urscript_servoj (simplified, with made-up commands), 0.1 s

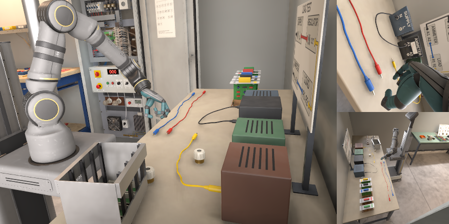R joints -52 12 14 122 -55 60 89, 311 251 60, 3 -39 -92, 100 7 0, 17, tips 14 19 91, 14 60 92, 5 36 63. Torso joints 519. Base. Camera 658 -573 372, -32 90 -31, 95 32 -7
servoj([-0.9067, 0.2152, 0.2427, 2.1255, -0.9650, 1.0558, 1.5468])
rq_move(201)
set_thumb([0.014, 0.019, 0.091])
set_index([0.014, 0.060, 0.092])
set_middle([0.005, 0.036, 0.063])
set_torso([0.519])
set_base([0.000, 0.000, 0.0000])

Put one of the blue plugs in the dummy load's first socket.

servoj([-0.9260, 0.2266, 0.2529, 2.1149, -0.9309, 1.1133, 1.5920])
set_thumb([0.013, 0.019, 0.090])
set_middle([0.006, 0.036, 0.063])
